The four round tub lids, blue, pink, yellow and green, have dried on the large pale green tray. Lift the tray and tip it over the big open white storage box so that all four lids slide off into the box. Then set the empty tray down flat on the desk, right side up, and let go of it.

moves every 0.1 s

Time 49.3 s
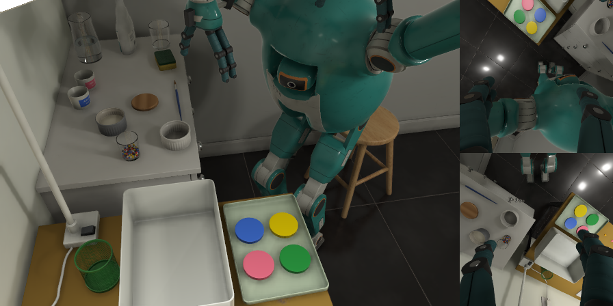C544 R487618448500600501572500431126t500425646i512574647m488574647e457573515 L561587445500600501428499570126t500575645i512426647m488426647e615566408

Lt500499500i500501500m500501500
L499503499t500491500i500509500m500509500
L498507496501499502500t500488500i500512500m500512500
L497515492503497504500t500489500i500511500m500511500e506516488
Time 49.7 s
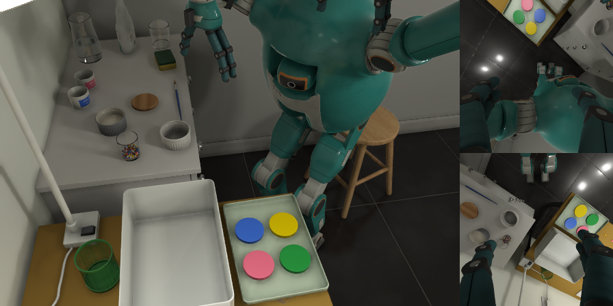C544 R487618448500600501572500431126t500425646i512574647m488574647e457573515 L560591444497600503427496568109t500564646i512437647m488437647e616569406

L495523488505495506500t500491500i500511500m500511500e508525483
L493533483506494508500t500493500i500511500m500511500e514533480
L493540480506493509500t500494500i500511500m500511500e523536484
L494544477507492510500t500494500i500511500m500511500
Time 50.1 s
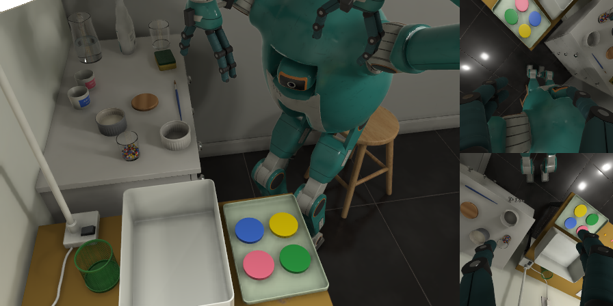C544 R487618448500600501572500431126t500425646i512574647m488574647e457572515 L557604437486598510423483561091t500557646i512448647m488448647e622580400

L495547475507492510500t500494500i500511500m500511500
L497546473507492510500t500493500i500511500m500511500
L499546473506492510500t500492500i500511500m500511500
L502545472506492510500t500491500i500512500m500512500
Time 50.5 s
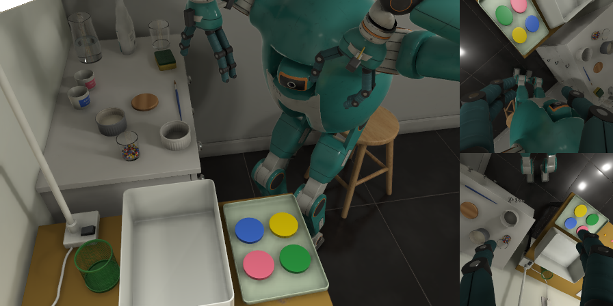C544 R487618448500600501572500431126t500425646i512574647m488574647e457573515 L555624426470594518420465548070t500549646i512461647m488461647e640594402

L504545472506492510500t500491500i500512500m500512500
L505546472506491510500t500491500i500505500m500505500
L506546472506490511500t500491500i500506500m500506500e532517527
L506546473505489511500t500489500
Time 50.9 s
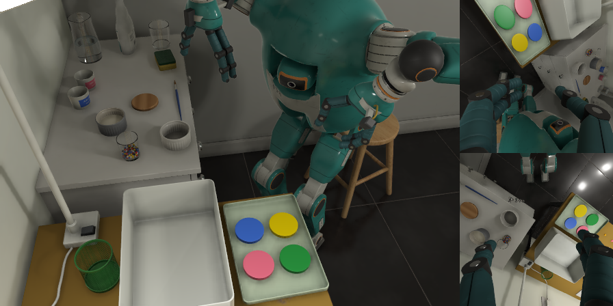C544 R487618448500600501572500431126t500425646i512574647m488574647e457572515 L557644413453585522421448533051t500538646i512470647m488470647e656603413

L506547475504488511500t500499499i500502499m500502499
L506549477504488510500t500491498i500508498m500508498
L504549479503487510500t500495500i500501500m500501500
L502549482502486510500t500493499i500504499m500504499e505503508
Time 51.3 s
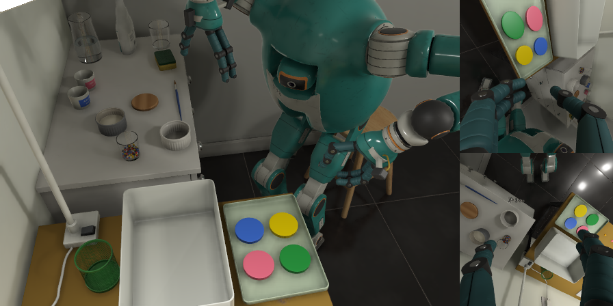C544 R487618448500600501572500431126t500425646i512574647m488574647e457572515 L558664403437576516425435514038t500530645i512474646m488474646e663605421

L500550484502485510500t500487497i500508498m500508498e500503500
L497550486500485508500t500499500i500498500m500498500e494501490
L496551488499485507500t500502501
L496547492499487506500t500506502
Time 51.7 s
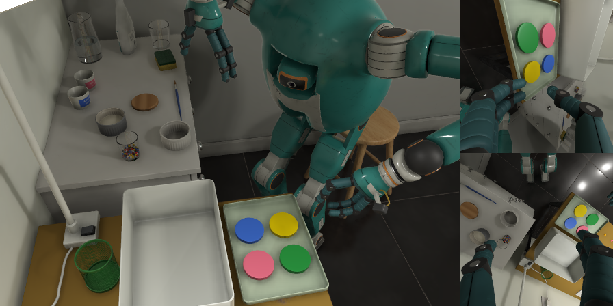C544 R487618448500600501572500431126t500425646i512574647m488574647e457572515 L557686397426568502432426498035t500527645i512474646m488474646e661606417

L496540493498488505500
L496534494498490504500
L496530495498492503500
L497525495498493503500
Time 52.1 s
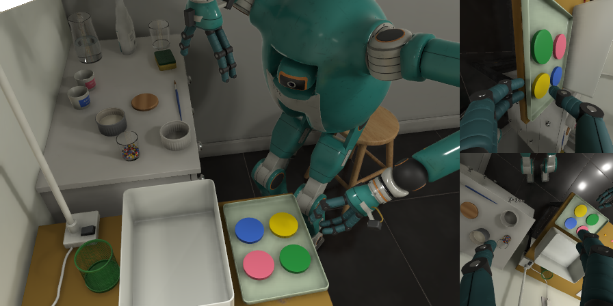C544 R487618448500600501572500431126t500425646i512574647m488574647e457572515 L555701395423563489438422490039t500529646i512473646m488473646e648607403

L499517496499494502500
L499510498
hold
L500501500
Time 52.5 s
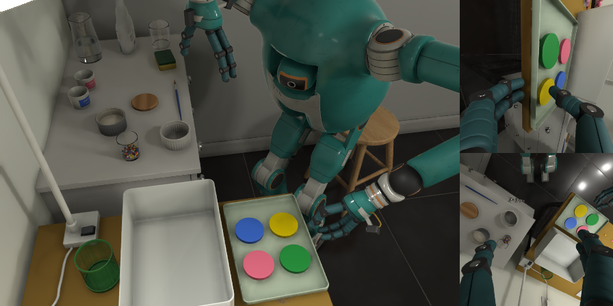C544 R487618448500600501572500431126t500425646i512574647m488574647e457572515 L555704394423562487439422489039t500529646i512473646m488473646e645608401

hold
hold
L497503499
L494507497
L491513496500500499500
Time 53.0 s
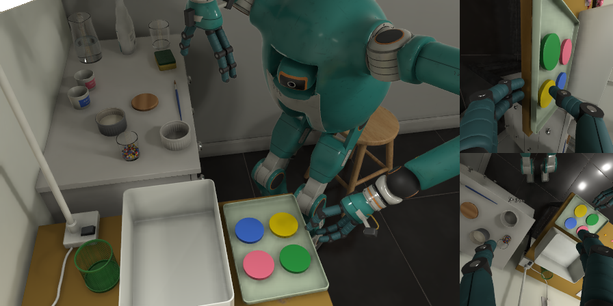C544 R487618448500600501572500431126t500425646i512574647m488574647e457572515 L553706393423562487439422489039t500529646i512473646m488473646e643609399

L490517496e483512486
L494518496499500501500e488515489
L500516498499499503500
L506511500498499508500
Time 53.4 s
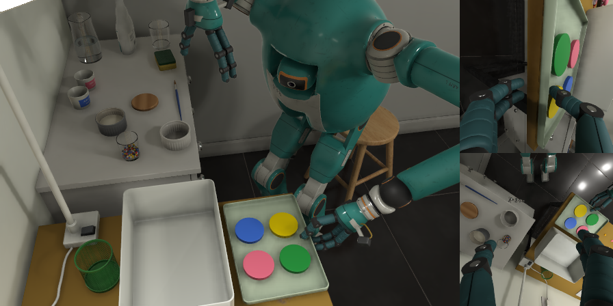C544 R487618448500600501572500431126t500425646i512574647m488574647e457572515 L552713392420558485443419490039t500529646i512473646m488473646e637616394

L510508501498500512500
L513505503497501515500
L514505503497500515500
L511504503498500512500
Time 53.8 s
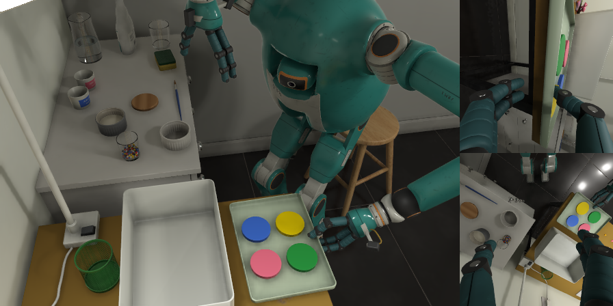C544 R487618448500600501572500431126t500425646i512574647m488574647e457572515 L556714393411542484459409493041t500531646i512473646m488473646e637621393

L508503502499500508500
Lt500497499
L502501501500500501500t500496499
L501501500
Lt500496499
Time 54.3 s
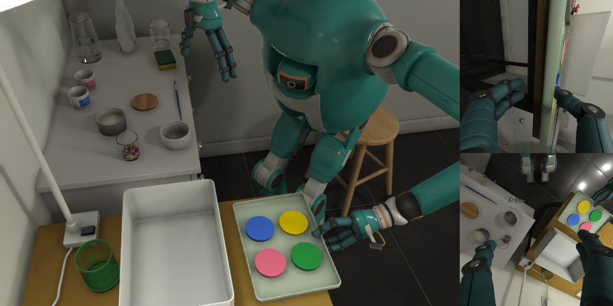C544 R487618448500600501572500431126t500425646i512574647m488574647e457572515 L557715394408536484464407493041t500531646i512473646m488473646e636624393

Lt500498500i500503501m500503501
L500500499t500499500i500504501m500504501
L498499499499500501500
L496497499499499502500t500499500i500505500m500505500
L495496498499499503500i500506500m500506500
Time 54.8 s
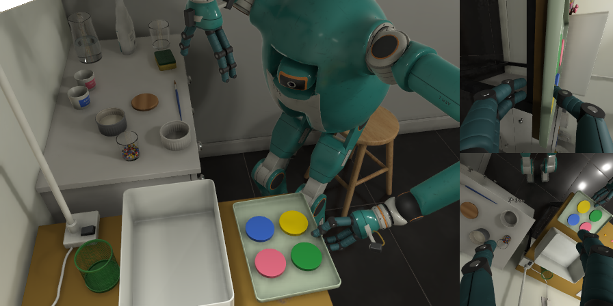C544 R487618448500600501572500431126t500425646i512574647m488574647e457572515 L556714393408535483466406494037t500531646i512477647m488477647e636624393

L494495499499499503500i500506500m500506500
L494495499500500503500i500506500m500506500
L495496499500500503500i500506500m500506500
L497497499i500506500m500506500
